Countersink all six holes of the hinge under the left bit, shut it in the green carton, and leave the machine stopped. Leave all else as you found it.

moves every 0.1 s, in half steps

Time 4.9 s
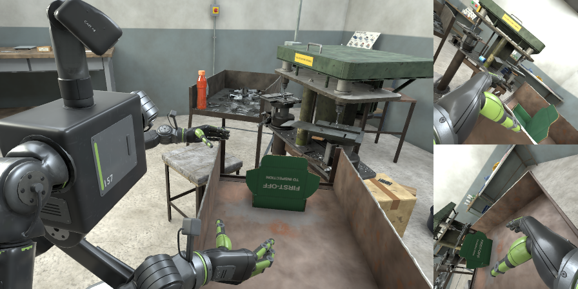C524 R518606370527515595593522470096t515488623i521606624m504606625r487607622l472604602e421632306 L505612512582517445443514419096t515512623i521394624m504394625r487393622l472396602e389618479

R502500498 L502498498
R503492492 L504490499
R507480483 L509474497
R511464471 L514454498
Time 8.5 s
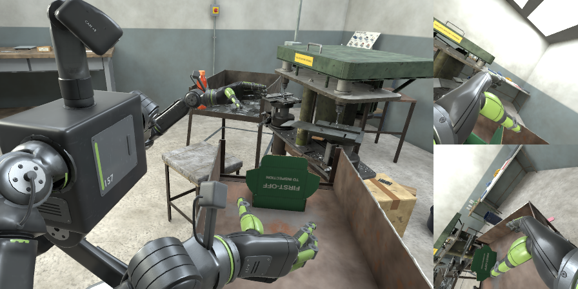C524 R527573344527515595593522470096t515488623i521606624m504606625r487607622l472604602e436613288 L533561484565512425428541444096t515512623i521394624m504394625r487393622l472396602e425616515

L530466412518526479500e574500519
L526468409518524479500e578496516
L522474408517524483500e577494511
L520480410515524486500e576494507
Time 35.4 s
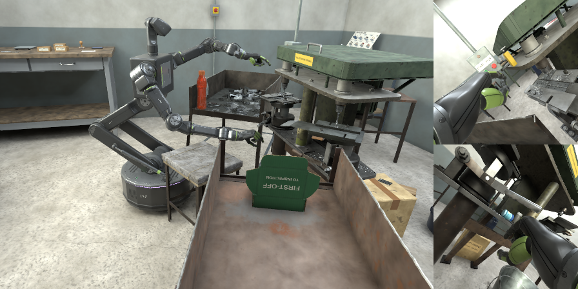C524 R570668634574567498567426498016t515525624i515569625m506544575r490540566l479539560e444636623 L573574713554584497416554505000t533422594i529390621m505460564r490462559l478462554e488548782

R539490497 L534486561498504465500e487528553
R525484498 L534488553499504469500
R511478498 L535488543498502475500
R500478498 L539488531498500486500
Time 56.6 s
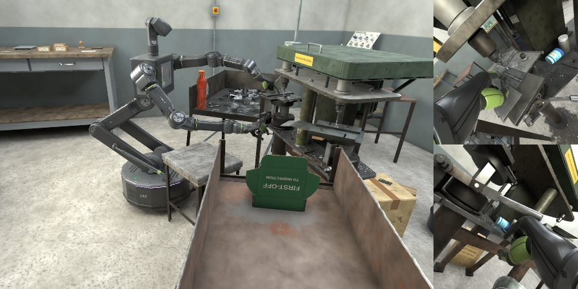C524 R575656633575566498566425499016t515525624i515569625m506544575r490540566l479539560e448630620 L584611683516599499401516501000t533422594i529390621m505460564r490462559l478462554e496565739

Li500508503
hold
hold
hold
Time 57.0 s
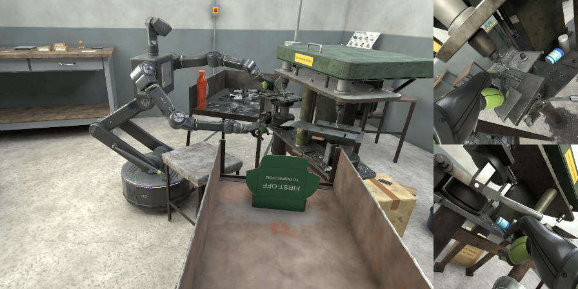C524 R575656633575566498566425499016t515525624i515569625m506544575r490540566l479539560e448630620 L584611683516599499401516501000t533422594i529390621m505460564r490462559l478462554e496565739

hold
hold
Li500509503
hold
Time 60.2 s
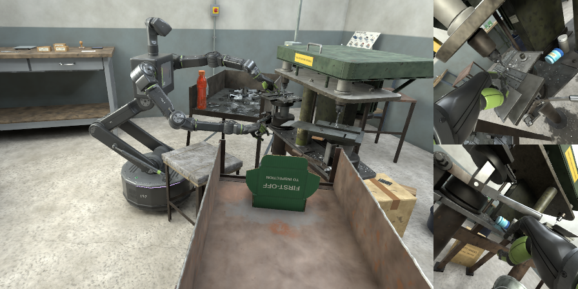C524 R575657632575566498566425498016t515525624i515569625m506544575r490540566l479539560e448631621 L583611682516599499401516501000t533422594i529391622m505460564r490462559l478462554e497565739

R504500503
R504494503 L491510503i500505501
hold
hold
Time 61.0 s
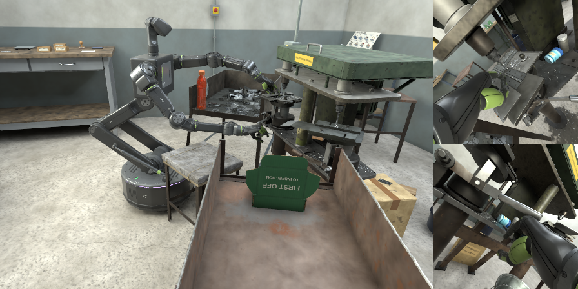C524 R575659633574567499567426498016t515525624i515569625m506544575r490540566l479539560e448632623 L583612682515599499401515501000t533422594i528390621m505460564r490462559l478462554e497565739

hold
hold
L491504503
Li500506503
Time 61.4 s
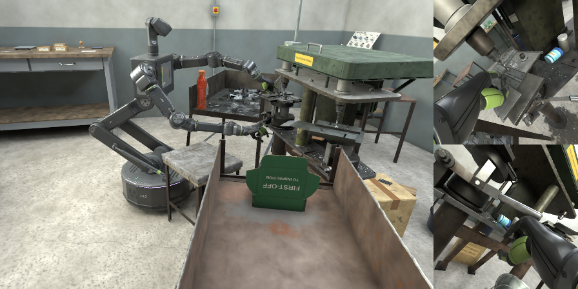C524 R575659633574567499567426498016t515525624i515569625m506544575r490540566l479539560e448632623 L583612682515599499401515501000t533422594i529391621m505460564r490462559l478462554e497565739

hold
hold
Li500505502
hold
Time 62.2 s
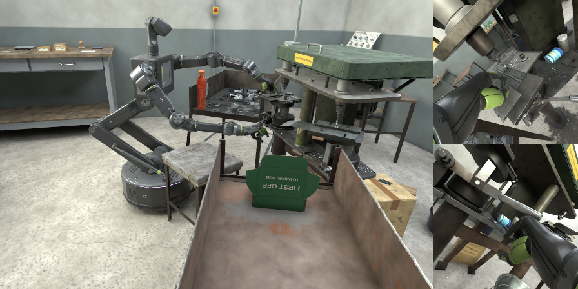C524 R575659633574567499567426498016t515525624i515569625m506544575r490540566l479539560e448632623 L583612682516599499401516501000t533422594i529390622m505460564r490462559l478462554e497565739

hold
Li501504501
hold
hold
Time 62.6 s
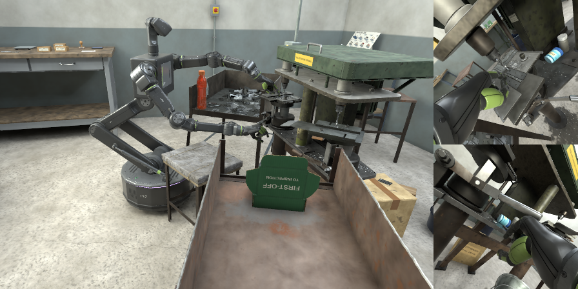C524 R575659633574567499567426498016t515525624i515569625m506544575r490540566l479539560e448632623 L583612682515599499401515501000t533422594i529390621m505460564r490462559l478462554e497565739

hold
Li500505501
hold
hold
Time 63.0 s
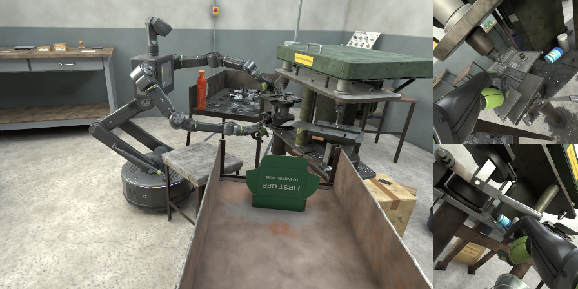C524 R575659633574567499567426498016t515525624i515569625m506544575r490540566l479539560e448632623 L583612682515599499401515501000t533422594i529390621m505460564r490462559l478462554e497565739

Li500505502
hold
hold
hold
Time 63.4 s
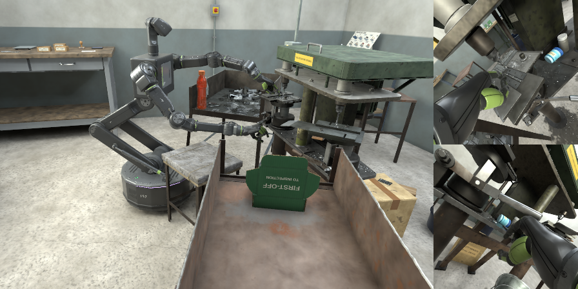C524 R575659633574567499567426498016t515525624i515569625m506544575r490540566l479539560e448632623 L583612682515599499401515501000t533422594i529390621m505460564r490462559l478462554e497565739

hold
hold
hold
hold
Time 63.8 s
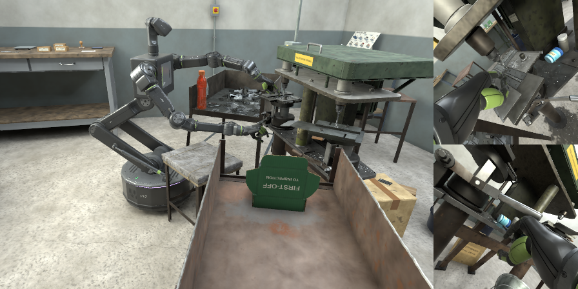C524 R575659633574567499567426498016t515525624i515569625m506544575r490540566l479539560e448632623 L583612682515599499401515501000t533422594i529390621m505460564r490462559l478462554e497565739

Li500505502
hold
hold
hold
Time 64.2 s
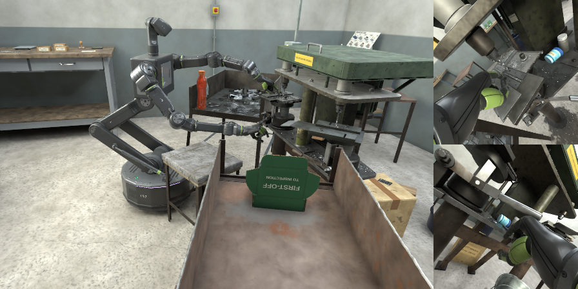C524 R575659633574567499567426498016t515525624i515569625m506544575r490540566l479539560e448632623 L583612682515599499401515501000t533422594i529390621m505460564r490462559l478462554e497565739

Li500505502
hold
hold
hold
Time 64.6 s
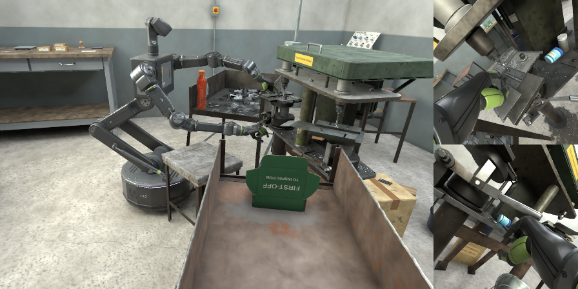C524 R575659633574567499567426498016t515525624i515569625m506544575r490540566l479539560e448632623 L583612682515599499401515501000t533422594i529390621m505460564r490462559l478462554e497565739

Li500505502
hold
hold
hold
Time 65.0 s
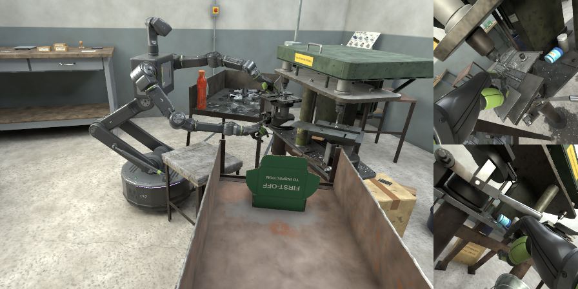C524 R575659633574567499567426498016t515525624i515569625m506544575r490540566l479539560e448632623 L583612682515599499401515501000t533422594i529390622m505460564r490462559l478462554e497565739

hold
hold
hold
hold
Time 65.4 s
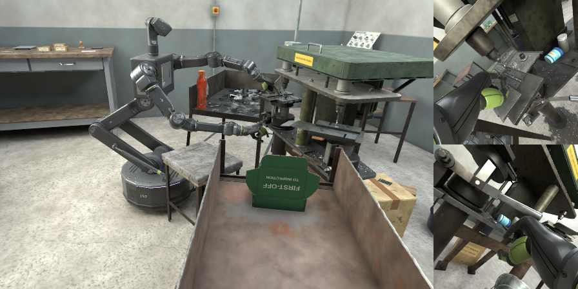C524 R575659633574567499567426498016t515525624i515569625m506544575r490540566l479539560e448632623 L583612682515599499401515501000t533422594i529390622m505460564r490462559l478462554e497565739

hold
hold
hold
hold
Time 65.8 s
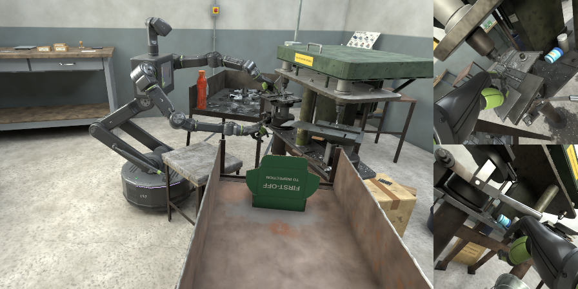C524 R575659633574567499567426498016t515525624i515569625m506544575r490540566l479539560e448632623 L583612682515599499401515501000t533422594i529390622m505460564r490462559l478462554e497565739

hold
hold
hold
hold
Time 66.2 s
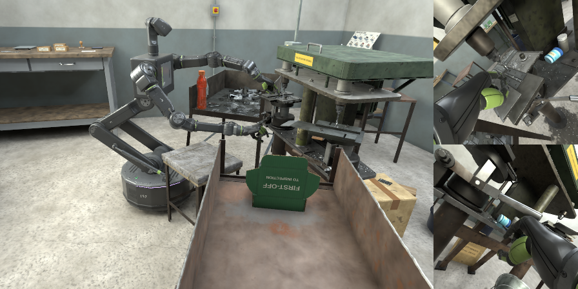C524 R575659633574567499567426498016t515525624i515569625m506544575r490540566l479539560e448632623 L583612682515599499401515501000t533422594i529390622m505460564r490462559l478462554e497565739

hold
hold
hold
hold
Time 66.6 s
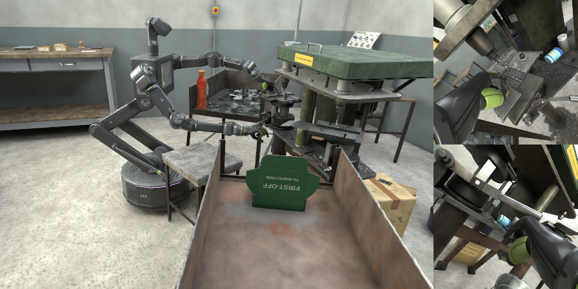C524 R575659633574567499567426498016t515525624i515569625m506544575r490540566l479539560e448632623 L583612682515599499401515501000t533422594i529390622m505460564r490462559l478462554e497565739

hold
hold
hold
Li501505501
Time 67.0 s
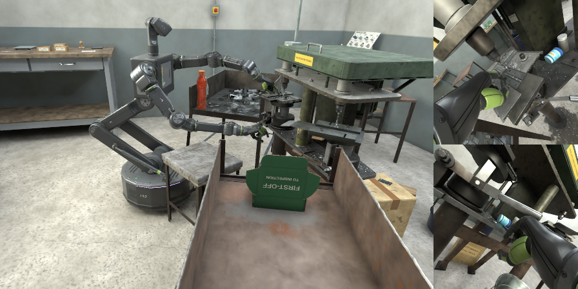C524 R575659633574567499567426498016t515525624i515569625m506544575r490540566l479539560e448632623 L583612682515599499401515501000t533422594i529390622m505460564r490462559l478462554e497565739

hold
hold
hold
Li500505502
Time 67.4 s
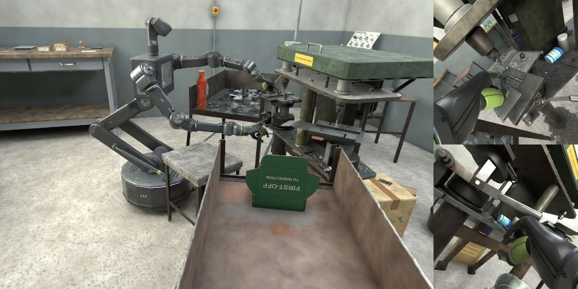C524 R575659633574567499567426498016t515525624i515569625m506544575r490540566l479539560e448632623 L583612682515599499401515501000t533422594i529390621m505460564r490462559l478462554e497565739

Li500506502
hold
Li500505502
Li500505502
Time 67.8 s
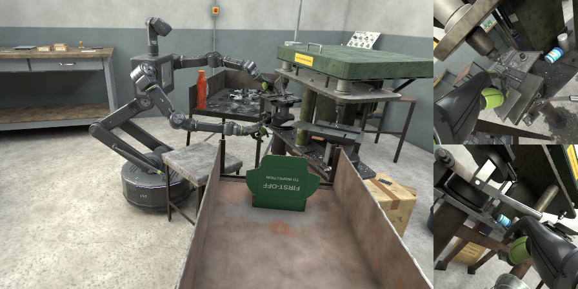C524 R575659633574567499567426498016t515525624i515569625m506544575r490540566l479539560e448632623 L583612682515599499401515501000t533422594i529390621m505460564r490462559l478462554e497565739

hold
hold
hold
hold
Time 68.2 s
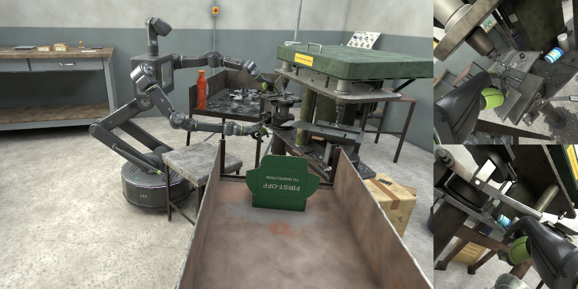C524 R575659633574567499567426498016t515525624i515569625m506544575r490540566l479539560e448632623 L583612682515599499401515501000t533422594i529390621m505460564r490462559l478462554e497565739

hold
hold
hold
hold
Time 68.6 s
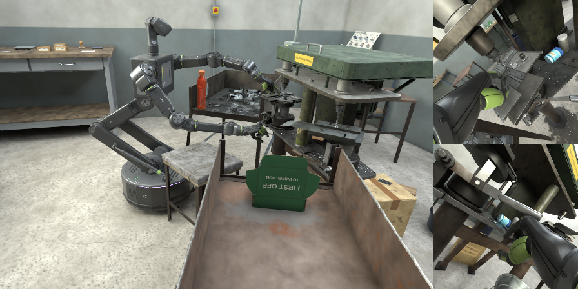C524 R575659633574567499567426498016t515525624i515569625m506544575r490540566l479539560e448632623 L583612682515599499401515501000t533422594i529390621m505460564r490462559l478462554e497565739

Li499505502
hold
hold
hold
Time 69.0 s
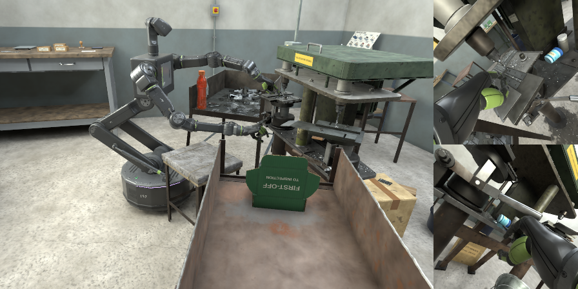C524 R575659633574567499567426498016t515525624i515569625m506544575r490540566l479539560e448632623 L583612682515599499401515501000t533422594i528390621m505460564r490462559l478462554e497565739

hold
Li500505502
hold
hold
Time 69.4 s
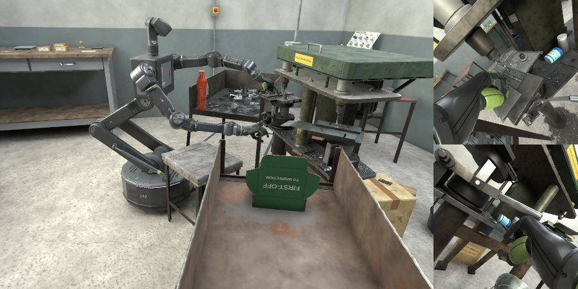C524 R575659633574567499567426498016t515525624i515569625m506544575r490540566l479539560e448632623 L583612682515599499401515502000t533422594i528390621m505460564r490462559l478462554e497565739

L488494500i501506502
L480486497
L471488491i501505502
L467494490i500502501
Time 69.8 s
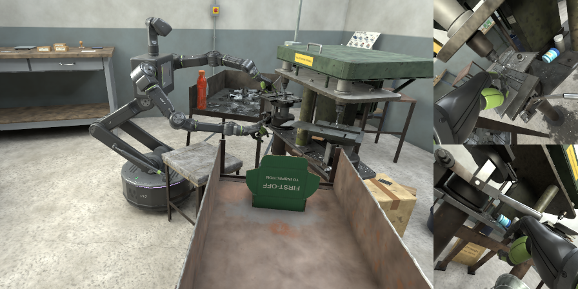C524 R575659633575567499567425498016t515525624i515569625m506544575r490540566l479539560e448632623 L579611680514599500401514502000t533422594i529394623m505460564r490462559l478462554e497564740

L475500494i500501500
L484504497i499502501
L490510500i499502500
L493512503i500501500
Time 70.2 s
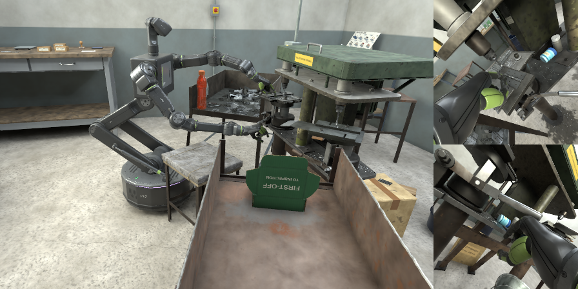C524 R575659632574567499567426498016t515525624i515569625m506544575r490540566l479539560e448632623 L577612679515599500401515502000t533422594i528392622m505460564r490462559l478462554e497563742

Li500501500
L497508506i500501500
L505508509
L514508515
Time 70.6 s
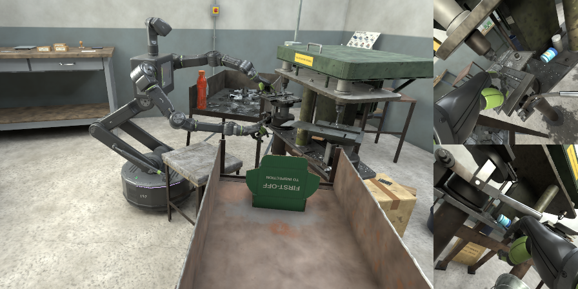C524 R575659633574567499567426498016t515525624i515569625m506544575r490540566l479539560e448632623 L579612680516599499401516502000t533422594i529390621m505460564r490462559l478462554e497564742

L517506517i500502501
L517506517
L517506517
L515506517
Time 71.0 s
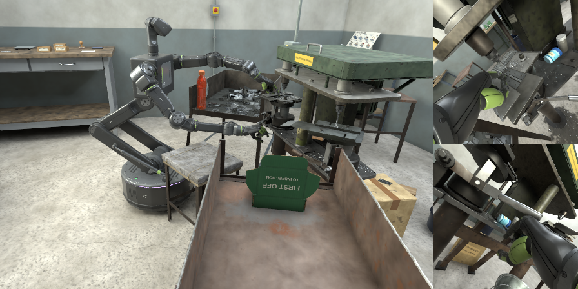C524 R575659633574567499567426498016t515525624i515569625m506544575r490540566l479539560e448632623 L583612682515599499401515502000t533422594i529391621m505460564r490462559l478462554e497566740

hold
hold
L493506505i499501501
hold
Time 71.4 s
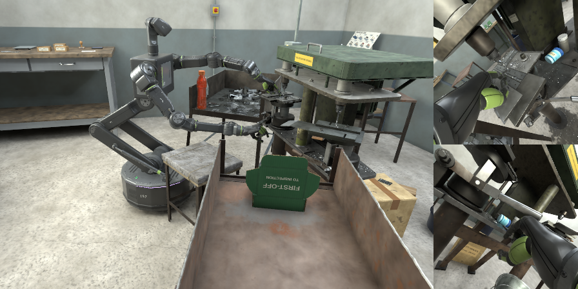C524 R575659633574567499567426498016t515525624i515569625m506544575r490540566l479539560e448632623 L584612683515599499401515502000t533422594i529390621m505460564r490462559l478462554e497566739

L493506505
hold
hold
hold
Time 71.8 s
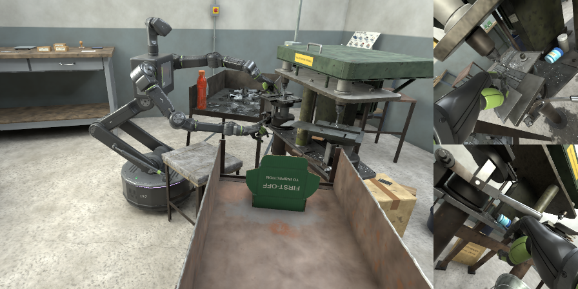C524 R575659633574567499567426498016t515525624i515569625m506544575r490540566l479539560e448632623 L584612683516599499401516502000t533422594i529390621m505460564r490462559l478462554e497566739

hold
hold
hold
hold
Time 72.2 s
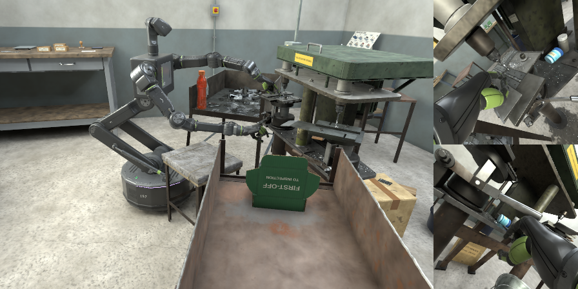C524 R575659633574567499567426498016t515525624i515569625m506544575r490540566l479539560e448632623 L584612683516599499401516502000t533422594i529390621m505460564r490462559l478462554e497566739

hold
hold
hold
hold
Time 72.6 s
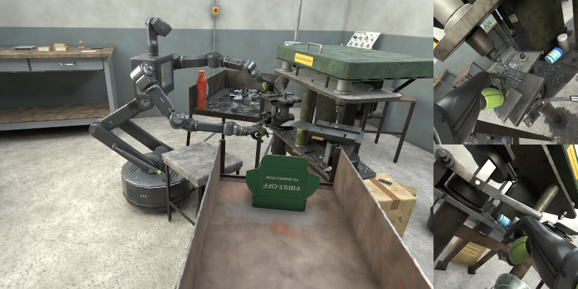C524 R575659633574567499567426498016t515525624i515569625m506544575r490540566l479539560e448632623 L584612683516599499401516502000t533422594i529390621m505460564r490462559l478462554e497566739

hold
Li500503501
hold
hold
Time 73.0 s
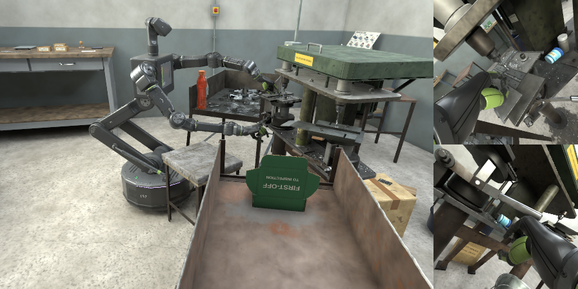C524 R575659633574567499567426498016t515525624i515569625m506544575r490540566l479539560e448632623 L584612683516599499401516502000t533422594i529390621m505460564r490462559l478462554e497566739

hold
hold
hold
hold
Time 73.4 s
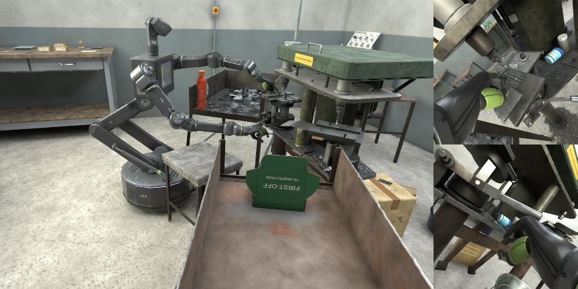C524 R575659633574567499567426498016t515525624i515569625m506544575r490540566l479539560e448632623 L584612683516599499401516502000t533422594i529390621m505460564r490462559l478462554e497566739

hold
hold
hold
hold
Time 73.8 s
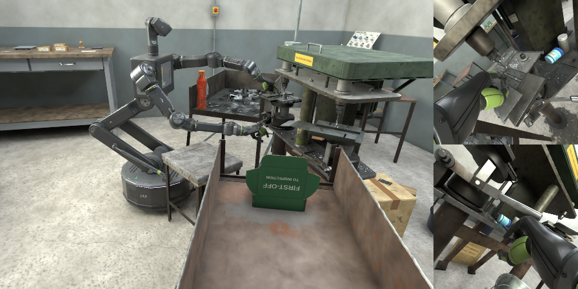C524 R575659633574567499567426498016t515525624i515569625m506544575r490540566l479539560e448632623 L584612683516599499401516502000t533422594i529390621m505460564r490462559l478462554e497566739

hold
hold
hold
hold
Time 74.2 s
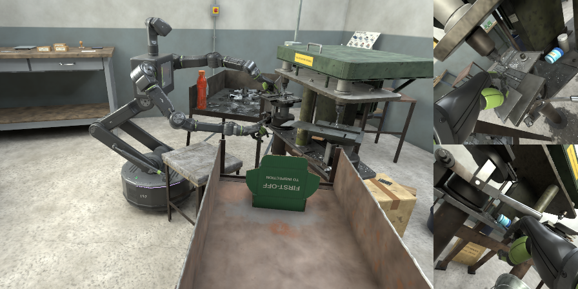C524 R575659633574567499567426498016t515525624i515569625m506544575r490540566l479539560e448632623 L584612683516599499401516502000t533422594i529390621m505460564r490462559l478462554e497566739

hold
hold
hold
hold
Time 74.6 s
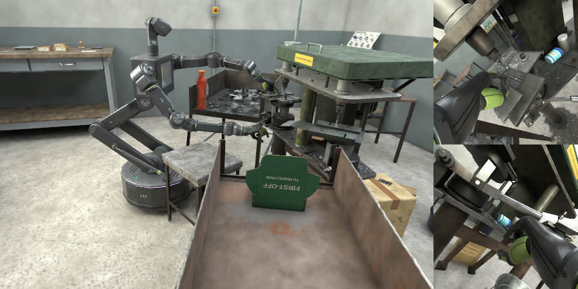C524 R575659633574567499567426498016t515525624i515569625m506544575r490540566l479539560e448632623 L584612683516599499401516502000t533422594i529390621m505460564r490462559l478462554e497566739

Li500502500
hold
hold
Li499503501
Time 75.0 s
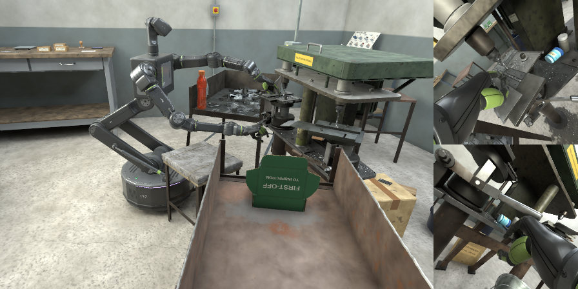C524 R575659633574567499567426498016t515525624i515569625m506544575r490540566l479539560e448632623 L584612683515599499401515502000t533422594i529390620m505460564r490462559l478462554e497566739

Li499502501
hold
hold
L495506505i499503502
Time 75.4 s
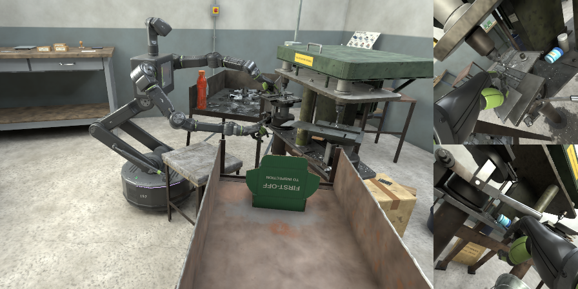C524 R575659633574567499567426498016t515525624i515569625m506544575r490540566l479539560e448632623 L584612683515599499401515502000t533422594i529390621m505460564r490462559l478462554e497566739

L495508505
L501508508i499504502
L508508514i500503502
L513510517
